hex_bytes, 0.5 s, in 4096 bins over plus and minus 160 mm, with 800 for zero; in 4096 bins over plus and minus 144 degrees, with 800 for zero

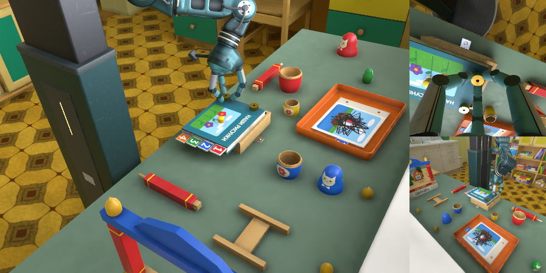R 19 595 927, -1 100 0, 72 1 69, 22, tips 0 -20 152, 17 10 152, -17 10 152. Base. Camera 670, -5 63 78, 100 7 0

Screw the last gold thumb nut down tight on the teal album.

7FA7F78068058004DEC8A8007C17FF8368237F87C78247FF800800800
